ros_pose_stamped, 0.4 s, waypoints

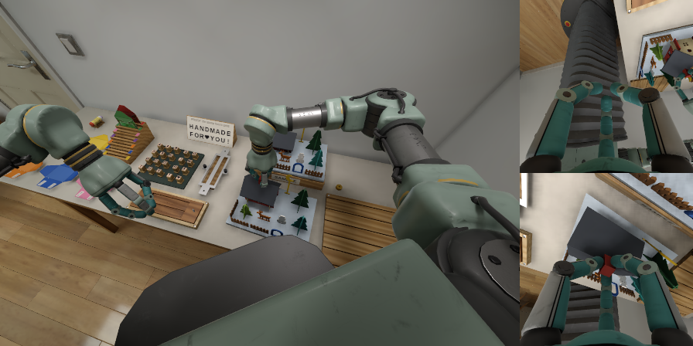R 468 -167 127, 0 0 -100, -64 -77 0, 14, tips 0 -13 145, 14 8 146, -14 9 146. L 398 158 244, -43 -36 -83, 86 -44 -25, 14, tips 0 15 147, 13 -7 146, -13 -7 147. Base. Head -20 52. Camera 98 -25 671, 58 -21 -79, -34 -94 0
right_pose: {position: {x: 0.4678, y: -0.1673, z: 0.1273}, orientation: {x: -0.941, y: 0.338, z: 0.000, w: 0.001}}
right_gripper: {position: 0.0144}
right_thumb: {thumb_x: 0.0000, thumb_y: -0.0131, thumb_z: 0.1448}
right_index: {index_x: 0.0135, index_y: 0.0082, index_z: 0.1460}
right_middle: {middle_x: -0.0143, middle_y: 0.0086, middle_z: 0.1458}
left_pose: {position: {x: 0.3984, y: 0.1584, z: 0.2438}, orientation: {x: 0.798, y: 0.527, z: -0.291, w: 0.034}}
left_gripper: {position: 0.0144}
left_thumb: {thumb_x: 0.0000, thumb_y: 0.0154, thumb_z: 0.1465}
left_index: {index_x: 0.0132, index_y: -0.0074, index_z: 0.1465}
left_middle: {middle_x: -0.0130, middle_y: -0.0073, middle_z: 0.1466}
base: {forward: 0.0000, left: 0.0000, turn_left: 0.000}
head: {pan: -0.349, tilt: 0.907}

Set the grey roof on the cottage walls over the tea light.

right_pose: {position: {x: 0.4678, y: -0.1688, z: 0.1225}, orientation: {x: -0.941, y: 0.338, z: 0.003, w: -0.015}}
right_gripper: {position: 0.0001}
right_thumb: {thumb_x: 0.0000, thumb_y: -0.0040, thumb_z: 0.1399}
right_index: {index_x: -0.0093, index_y: 0.0010, index_z: 0.1330}
right_middle: {middle_x: 0.0077, middle_y: 0.0020, middle_z: 0.1338}
left_pose: {position: {x: 0.3987, y: 0.1578, z: 0.2437}, orientation: {x: 0.798, y: 0.527, z: -0.290, w: 0.033}}
left_thumb: {thumb_x: 0.0000, thumb_y: 0.0160, thumb_z: 0.1462}
left_index: {index_x: 0.0135, index_y: -0.0075, index_z: 0.1467}
left_middle: {middle_x: -0.0132, middle_y: -0.0075, middle_z: 0.1468}
base: {forward: 0.0000, left: -0.0003, turn_left: 0.000}
